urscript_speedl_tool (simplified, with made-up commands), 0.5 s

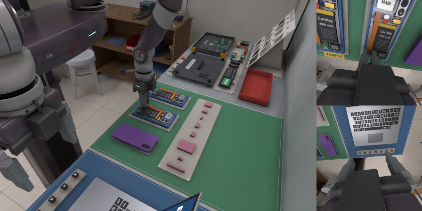R -186 296 214, 0 100 0, -37 0 -93, 94. L -44 523 665, 0 100 0, -45 0 -89, 13. Base. Camera 1362, 2 63 78, 100 -2 0

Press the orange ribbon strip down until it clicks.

right: speedl(in_tool([0.000, 0.000, 0.000, 0.00, 0.00, 0.00]), a=5)
right: rq_move(0)
left: speedl(in_tool([0.082, 0.002, -0.001, 0.00, 0.00, 0.00]), a=5)
left: rq_move(255)
set_base([0.000, 0.000, 0.000])
